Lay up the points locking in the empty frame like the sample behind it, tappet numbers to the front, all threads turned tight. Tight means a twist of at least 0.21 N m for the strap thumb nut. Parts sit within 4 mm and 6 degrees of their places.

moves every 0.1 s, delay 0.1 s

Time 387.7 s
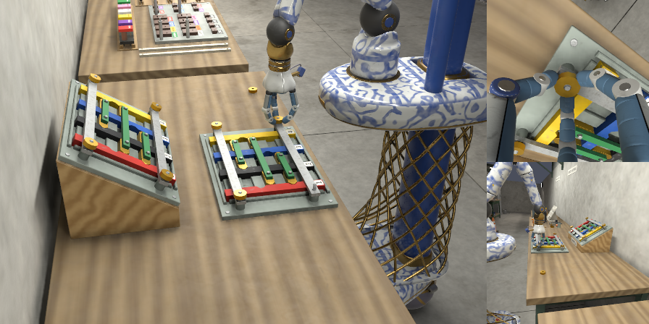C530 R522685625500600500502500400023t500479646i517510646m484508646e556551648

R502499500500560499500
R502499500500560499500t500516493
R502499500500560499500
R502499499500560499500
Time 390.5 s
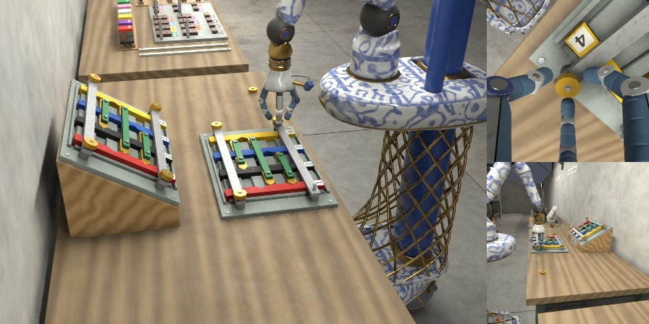C530 R523684625500600500424500435040t500472647i525514647m476514646e560551642

R500500500499445501500
R500500500499445500500
R500500500500445500500
R500500500500444501500t500502500i499499500m501499500
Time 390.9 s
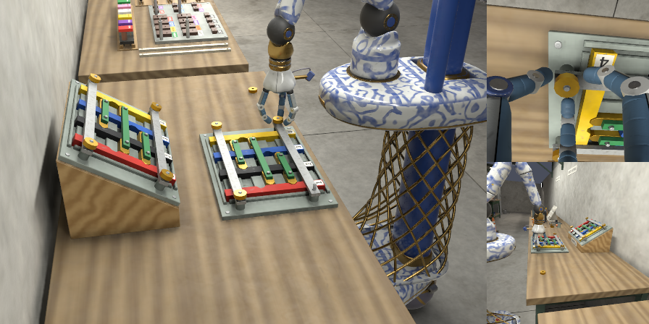C530 R523685625500600499486499401040t500472647i525514647m476514646e558551646

R500500500500444501500t500505500i496497500m504498500
R500500500500446500500
R500501500500464500500t500505500i496498500m504498500
R500500500500486500500t500501500i495498500m504497500
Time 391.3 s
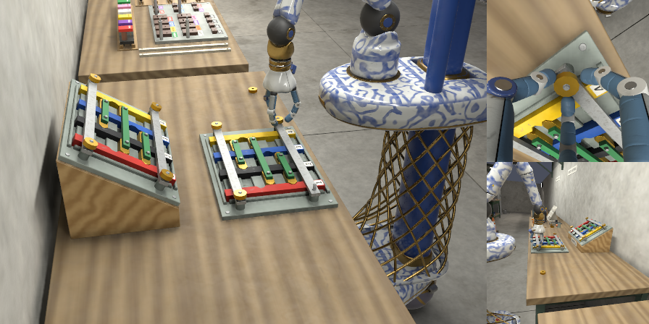C530 R523685625500600500564500423031t500477647i521512647m479512647e554552652

Rt500499500i496498500m504497500
Ri496497500m504497500
R500500500500502500500i496497500m501500500
R500500500500518500500t500502499i498499499m502499499
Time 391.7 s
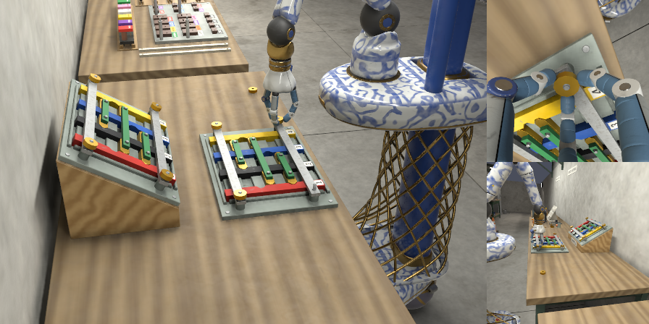C530 R523685625500600500565500424027t500476647i517510647m482510647e554552653

R500501501500538500500t500508497i491495495m510495495
R500501500500549500500t500514495i484492491m516490491
R500500500500552500500t500518492i477489486m523485486
R499499500500552499500t500519491i475489485m524484484e508499485
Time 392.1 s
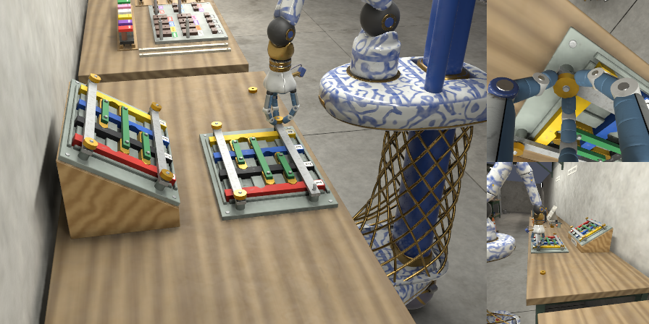C530 R523685625500600500515500401023t500479646i517507646m484511646e556551650

R500499500500552499500t500518491
R500499500500552499500i475490485
R500499501500552499500m523483484
R501499501500552500500
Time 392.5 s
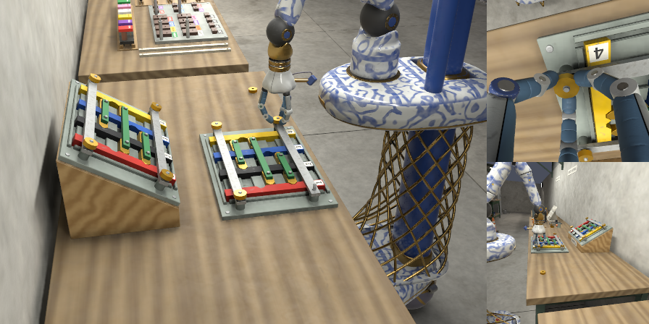C530 R522685625500600499433500426022t500480646i516507646m484511646e559551643

R501499501501552500500
R501499501501552499500i474491485
R501499501500552499500
R501499501500552499500
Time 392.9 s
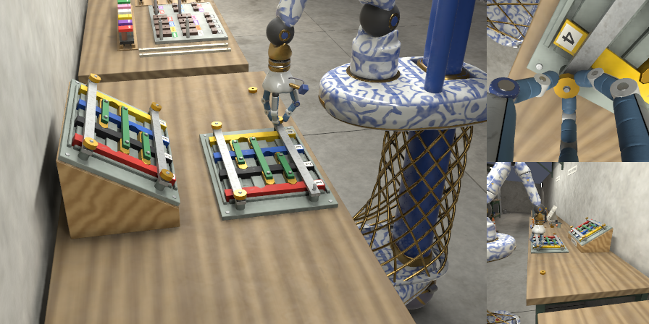C530 R522685625500600500400500495022t500480645i516507646m484511646e562552637

R502499501500552499500
R502499501500545499500
R502499500500536499500i474492484m523482484
R502499500500532499500
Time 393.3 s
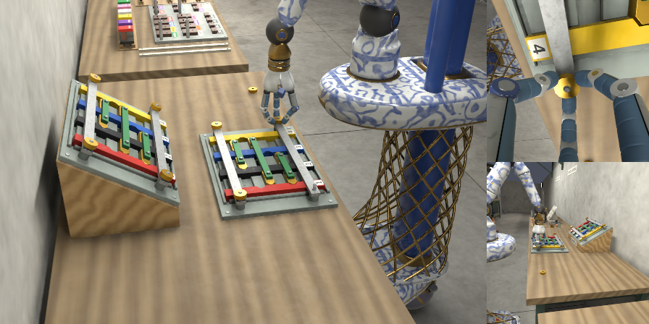C530 R522685626500600499416500554022t500480645i516508646m484511646e564552634

R502499500500531499500
R502499500501530499500e507502489
R502499500501530499500
R502499500500530500500t500516492i473494485m522480484
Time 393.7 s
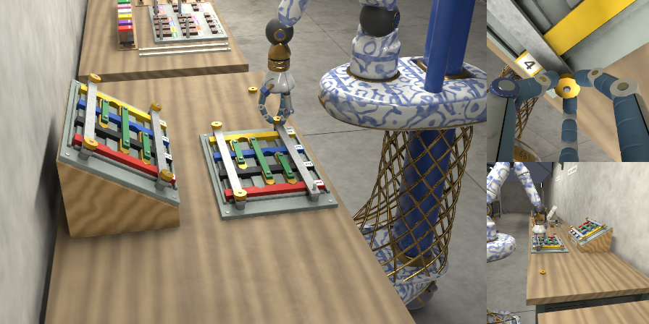C530 R522685626500600500454500589022t500481645i517506646m486513646e566554629

R502499501500530500500
R502500500500524499500i471497484m520477483
R502500500500516499500
R502499500500511499500i470499484m518476484
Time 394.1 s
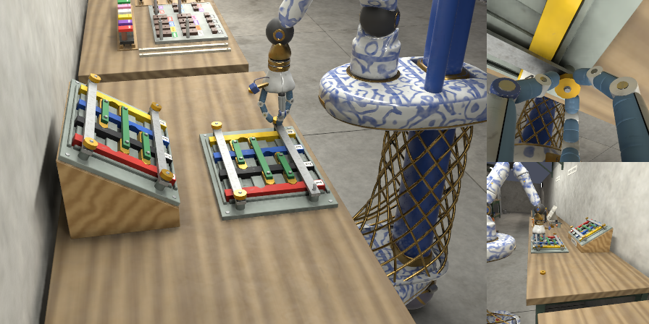C530 R522685626500600500487500599022t500481645i517505646m487514646e568554627

R500500500500498500500
Ri469500484m518475484
hold
hold
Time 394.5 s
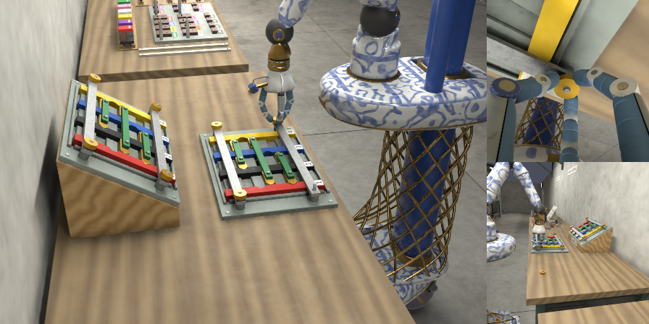C530 R522685626500600500485500599021t500481645i516506646m485513646e567554627

R501500500500501500500t501515492i470501484m519475483
R501500500500502500500
R501500500500509500500
R501500500500516500500t501515492i469502484m519474483
R501500500500513499500
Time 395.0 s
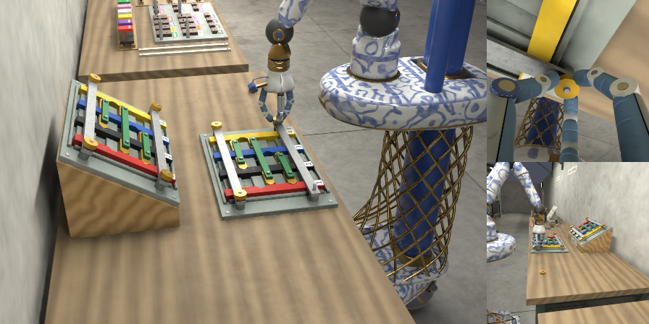C530 R522685626499600500490500599022t500481645i516506646m485513646e568554626

hold
R501500500500502500500t501515492m518473483
hold
R501500499500502500500t501517492i480490488m518473483
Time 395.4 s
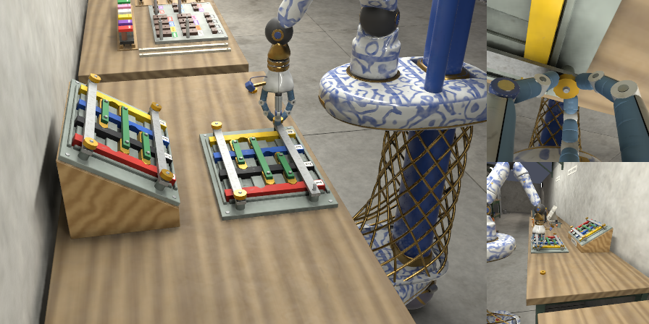C530 R522685626500600500501500600022t500479645i503518642m486512645e568555626

R499500498500511500500t501519491i503487501m517474483
R499500498500520500500i502482498m519479485
R498500498500516500500
R497501498500507500500
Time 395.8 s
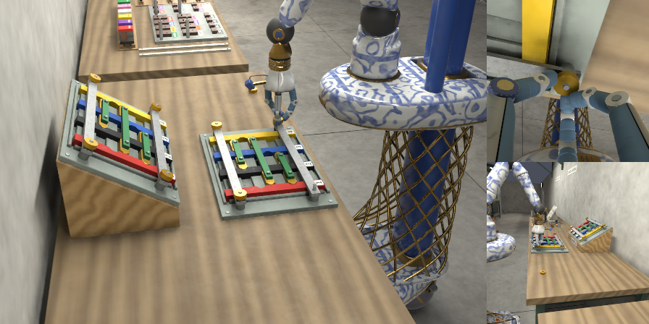C530 R523684626500600500519500598018t500480646i493513637m484502644e569555624

Rt501518491i500484496m519491488
hold
R499500500500500500500m519493489
R499500500
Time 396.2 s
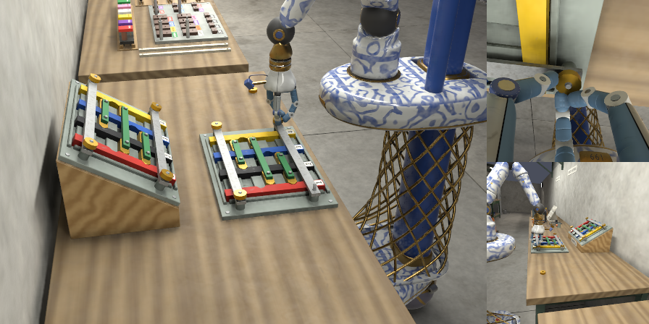C530 R523685626501600500522500598016t500480646i493512636m486501644e569555624

hold
Ri499485495m518494490
R500500500500500500500
Rt501517491m518495490
Rt501519491i496485494m519495490
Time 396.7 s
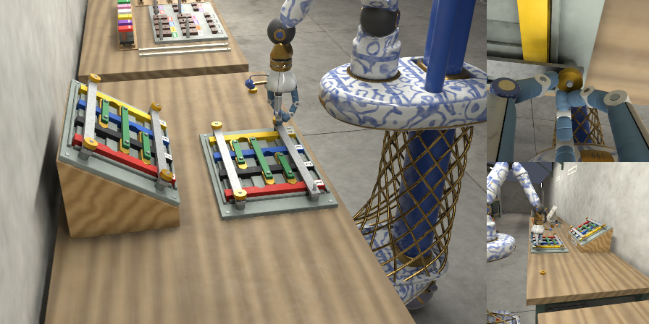C530 R524685626501600500522500598013t500481645i494511636m488501644e570555624

hold
Rt501519491i495485493m518496491
R496500501500496501500t500510496i496494497m509498496
R494501501500490502500t500499500i500500499m500500499
R493500501499479502500i501500500m500500499
R495499501499464501500t500498500i504500501m500501499
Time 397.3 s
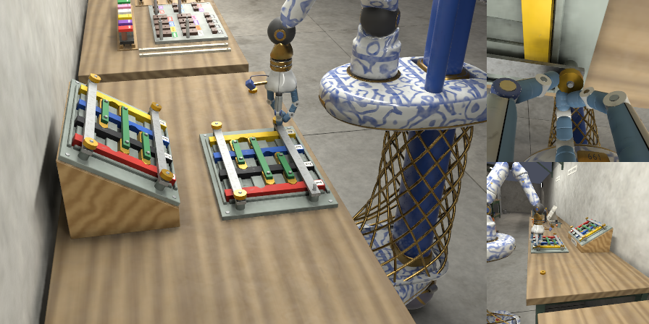C530 R523685626500600500511500599017t500480646i491512635m485501645e569554626

R497500501500455501500t500498500i505501502m501501499
R499500501500452501500t500497499i505502502m502503499
R500500501500451501500t500492500i520509508m495511501
R499500501500451501500t500494501i530507511m493513502
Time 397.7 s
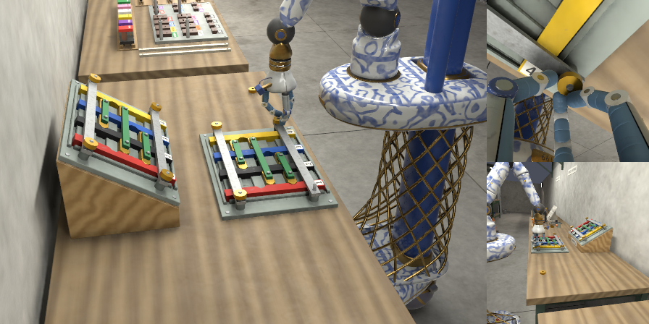C530 R523685626500600500449500586020t500477645i494511635m481501644e566553631

R499500500499451501500t500497501i535510512m493513502
R499501499499451501500i536511512m497506501
R499503498500451501500t500504500i518499510m504500501
R499504498500451500500t500505500i512498508m503498500
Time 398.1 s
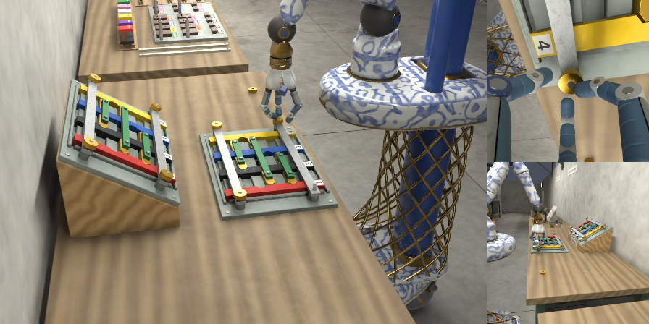C530 R523684626499600499405499531033t500472646i510514639m476514646e564551637

R500505498500461500500i510498507m504498500
R501505499500480499500t500504500i510497507m504497500
Rt500504500i510498507
Rt500504500m504497500
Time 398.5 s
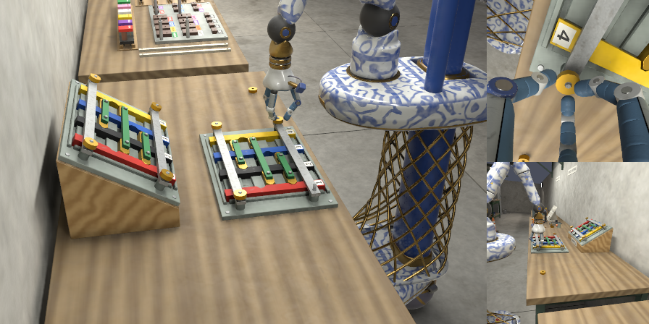C530 R522683626499600499401499488023t500478646i508512640m480511647e562551640

Rt500504500i508499507m502499500
R502508501501507499500t500499500m500500499
R503511501501519499500t500499500i508499506m500500499
R503512501501527499500i507499506
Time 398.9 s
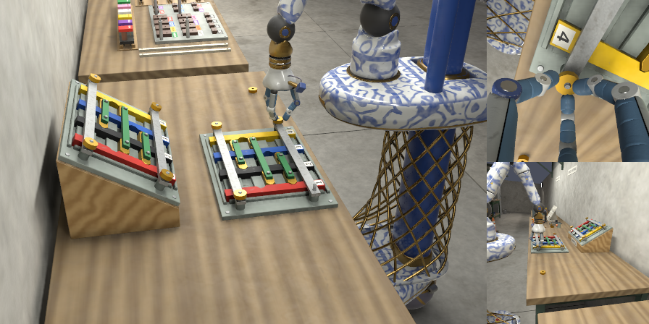C530 R522683625499600499400499492020t500480647i508510640m481511647e563551639

R504512502501531498500i508500507
R504511502501532498500m500499500
R504511502501532498500
R504511502501532498500
